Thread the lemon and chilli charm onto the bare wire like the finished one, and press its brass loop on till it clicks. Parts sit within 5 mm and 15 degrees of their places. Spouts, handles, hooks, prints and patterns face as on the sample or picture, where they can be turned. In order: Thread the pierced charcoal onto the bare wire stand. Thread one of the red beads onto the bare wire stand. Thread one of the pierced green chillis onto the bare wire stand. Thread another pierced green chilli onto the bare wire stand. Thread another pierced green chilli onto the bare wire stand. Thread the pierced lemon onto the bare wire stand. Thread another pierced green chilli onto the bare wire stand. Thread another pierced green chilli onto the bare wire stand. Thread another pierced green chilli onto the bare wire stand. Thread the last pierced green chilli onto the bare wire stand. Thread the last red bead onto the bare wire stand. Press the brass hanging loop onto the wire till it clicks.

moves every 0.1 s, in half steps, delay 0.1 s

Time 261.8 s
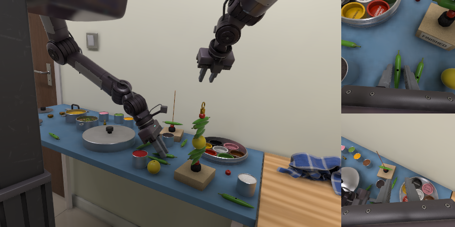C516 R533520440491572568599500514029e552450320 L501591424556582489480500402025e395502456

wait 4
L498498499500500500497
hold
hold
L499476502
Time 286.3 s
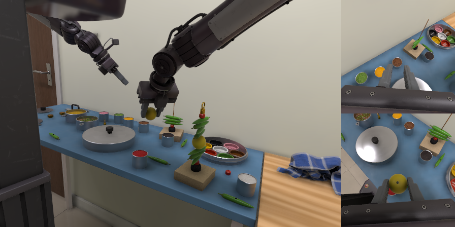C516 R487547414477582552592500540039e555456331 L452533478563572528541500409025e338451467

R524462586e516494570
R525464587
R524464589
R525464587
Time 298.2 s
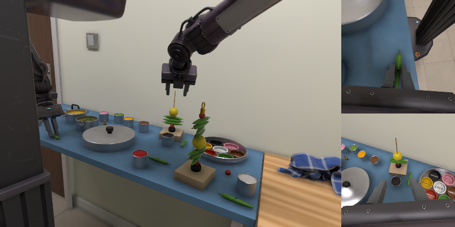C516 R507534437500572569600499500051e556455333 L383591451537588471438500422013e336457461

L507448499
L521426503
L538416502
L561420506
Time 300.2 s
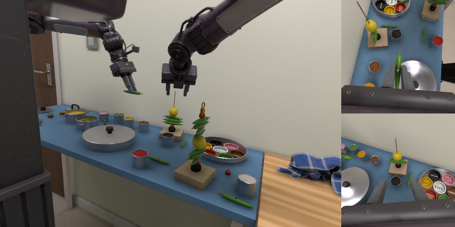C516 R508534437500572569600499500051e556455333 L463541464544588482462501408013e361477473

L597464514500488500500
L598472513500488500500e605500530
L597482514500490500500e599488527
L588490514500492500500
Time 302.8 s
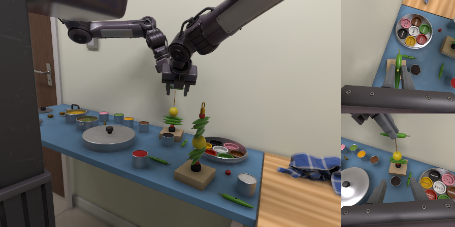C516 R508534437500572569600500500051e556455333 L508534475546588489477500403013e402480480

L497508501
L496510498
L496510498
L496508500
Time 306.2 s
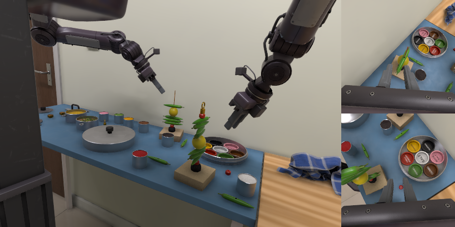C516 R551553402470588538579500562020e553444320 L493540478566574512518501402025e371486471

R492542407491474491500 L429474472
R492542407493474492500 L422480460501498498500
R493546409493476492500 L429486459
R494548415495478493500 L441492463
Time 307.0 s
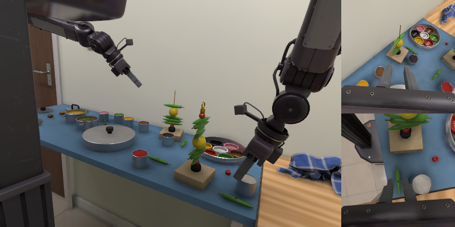C516 R549575367470594519554500584020e551445317 L469533466567572517524501403025e346469467

R499514497
R495504497
hold
hold
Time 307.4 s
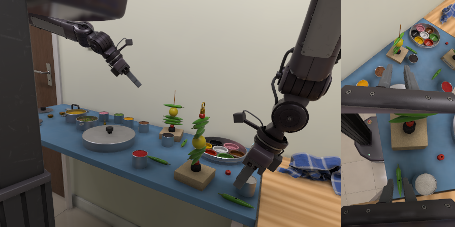C516 R550578366470594518552500585020e553447320 L469533466567572517524501403025e346469466

hold
hold
R497498501
R496498503
R496498503
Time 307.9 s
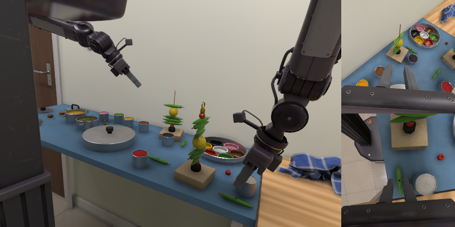C516 R549578366471594518553500585020e552447320 L469533466567572517524501403025e346469466

hold
hold
R498518499
R496538498
R496546498
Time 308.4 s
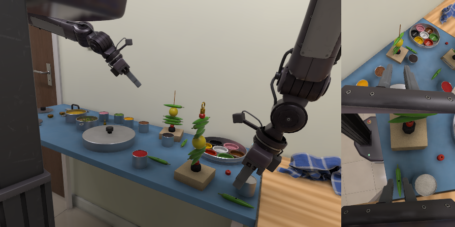C516 R549578367471594518553500585020e553448321 L469533466567572517524501403025e346469466

R499548497
R498540499499498497500
R496526498
R496512498500500500500
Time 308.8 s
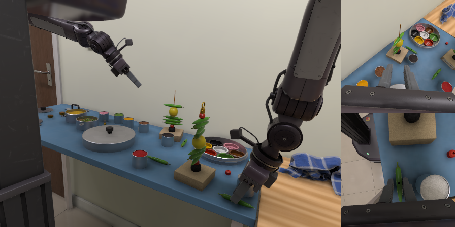C516 R549590366471594518552500585020e554455327 L469533466567572517524501403025e346469466

hold
hold
hold
R497498501500500500490
hold
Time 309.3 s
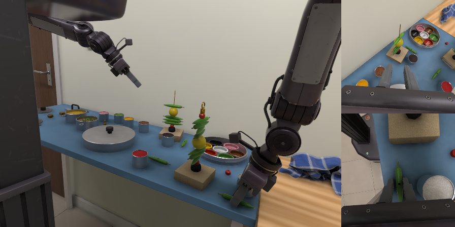C516 R549592366471594518552500585020e554456328 L469533466567572517524501403025e346469466

hold
R498498499
hold
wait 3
R498476499
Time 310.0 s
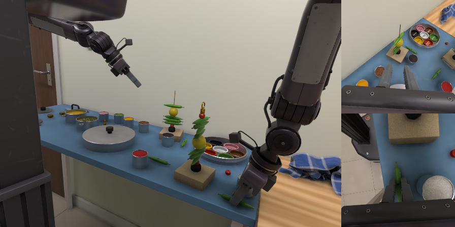C516 R549591366470594518552500585013e554456328 L469533466567572517524501403025e346469466

R498450499
R500426500
R497410501
R499402511
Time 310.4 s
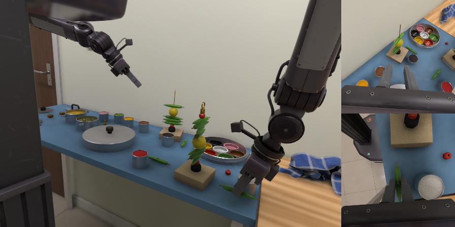C516 R549582366471594518552500585013e553449322 L469533466567572517524501403025e346469466

R500404525
R504416548500498500500
R508430568500496500500
R511448584500494500500
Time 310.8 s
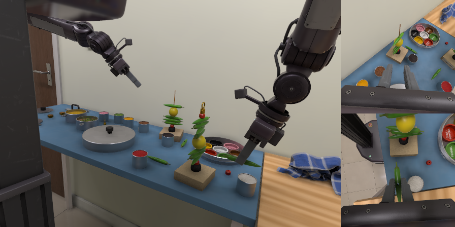C516 R550561372471594518552500586013e549440313 L469533465567572517524501403025e346469466

R511462593500494500500
R507470595499494502500
R501470594500492500500e531514569
R489470594500492500500
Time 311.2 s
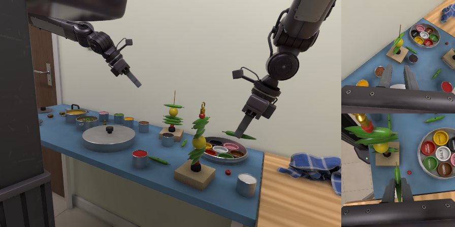C516 R553552392470594516548500588013e554444322 L469533466567572517524501403025e346469466

R477470592500492500500
R462470586500492500500
R450468582501490498500
R443470576500490500500
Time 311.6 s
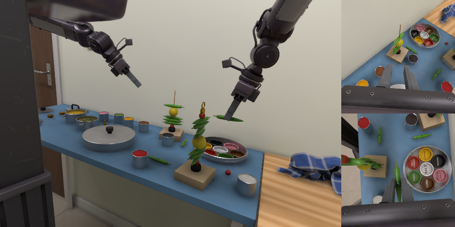C516 R548546413469594514542500591013e559446337 L469533466567572517524501403025e346469467

R437470573500492500500
R436470572500492500500
R436470572502490501500
R436472572502490501500e497498580
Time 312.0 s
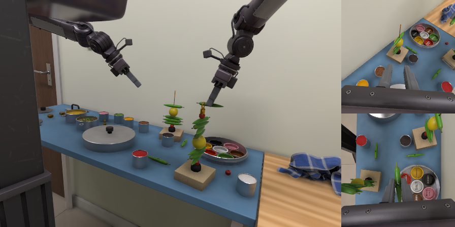C516 R535539430468594512535500594013e561448352 L469533466567572517524501403025e346469466

R436472572500492500500
R437474573500492500500
R441476575500492500500
R443482578500494500500
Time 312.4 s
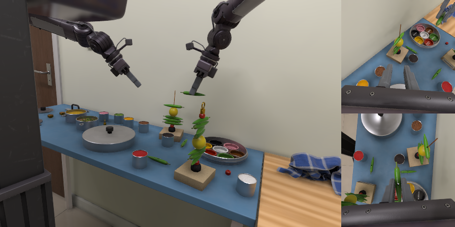C516 R521534446467594510529500596013e559448370 L469533466567572517524501403025e346468466

R448490579501494498500
R455496574503494499500
R465500563502496501500
R477502547500498500500
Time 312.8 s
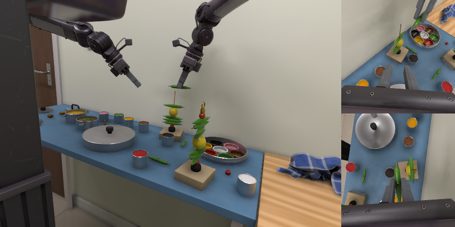C516 R511531462467594508524500597013e552448389 L469533466567572517524501403025e346468466

R485502531500498500500
R492500514
hold
hold
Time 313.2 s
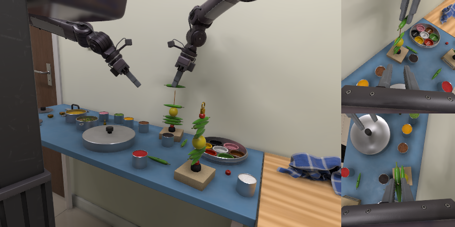C516 R506532472467594507522501597013e546449397 L468533466567572517524500403025e346468466

hold
hold
R502500496
R503500495
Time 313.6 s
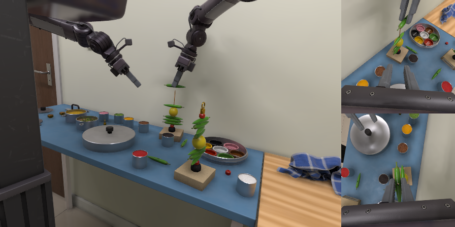C516 R506532472467594507522500597013e547449397 L468533466567572517524501403025e346468466

R501498494
hold
R500498496
hold
R501500498
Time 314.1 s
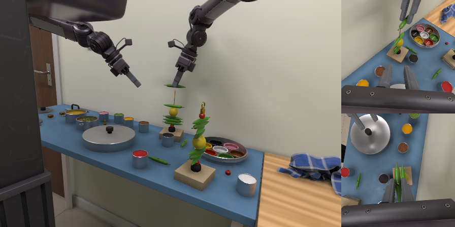C516 R506532472467594507522500597013e547449396 L468533466567572517524501403025e346468466

R501502503
R502504505
R503504506
R502504505
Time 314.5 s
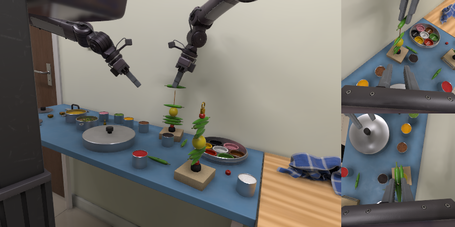C516 R506533473467594507522500597013e546449397 L468533466567572517524501403025e346468466

R502504505
R502504505
R503506504
R502508501
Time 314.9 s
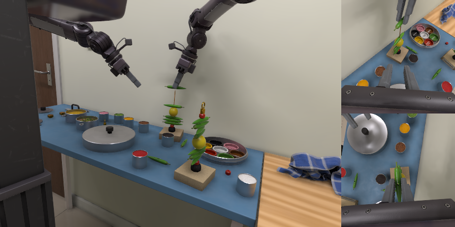C516 R507534475466594507522500597013e545449399 L468533466567572517524500403025e346468466

R501508498
R501510498
R499510497
R500508496
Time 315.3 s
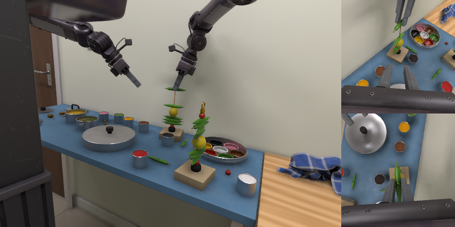C516 R507536476466594507522500597013e544450400 L468533466567572517524500403025e346468466

hold
hold
hold
R500518496e493502508
R500540496
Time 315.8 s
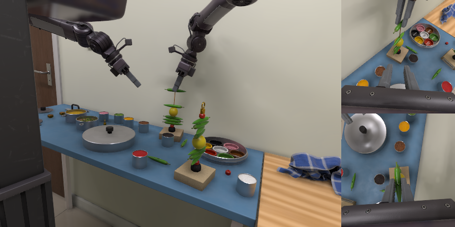C516 R507537475467594507522500597013e544451400 L468533466567572517524500403025e346468466

R499552497
R501554498
R502544496
R500530496501500498500
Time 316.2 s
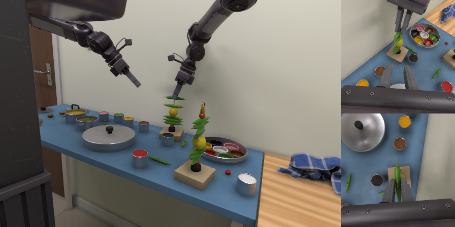C516 R507546476466594507522500597013e541455402 L468533466567572517524501403025e346468466

R500516496
hold
hold
R499498497500500500512
